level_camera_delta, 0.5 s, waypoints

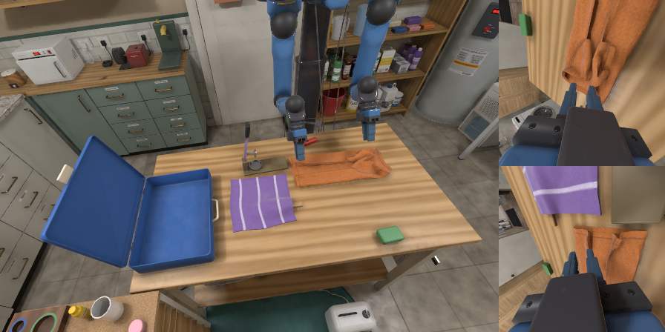R 158 740 675, 8 81 -58, -14 59 80, 20. L 467 725 753, 7 81 -58, -12 58 80, 22. Base. Camera 837, -6 75 65, 100 8 0

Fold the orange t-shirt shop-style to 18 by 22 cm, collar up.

R536498485504424547508 L511502508504473516503 B500500500
